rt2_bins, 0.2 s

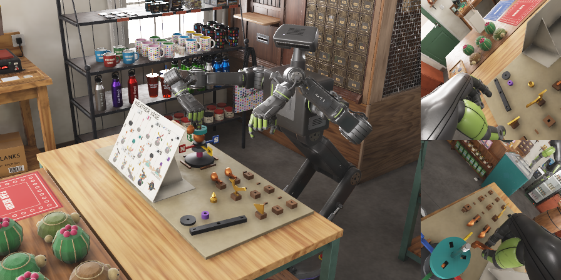R 511 -68 208, 1 7 -100, -24 97 6, 0, tips 16 38 125, 17 56 127, 6 45 62, -10 43 56, -22 42 51. L 483 322 314, -1 -1 -100, -99 17 0, 39, tips 15 -9 124, 15 -84 126, 6 -44 74, -10 -40 66, -21 -39 60. Base. Camera 1490 1497 1008, -50 -75 -42, -83 56 0

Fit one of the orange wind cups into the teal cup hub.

0 127 117 129 129 128 146 255 128 128 128 128 128 128 128 128 128 128 128 128 128 128 128 128 128 128 128 128 128 151 128 128 128 128 128 128 128 128 128 128 128 128 128 128 128 128 128 128
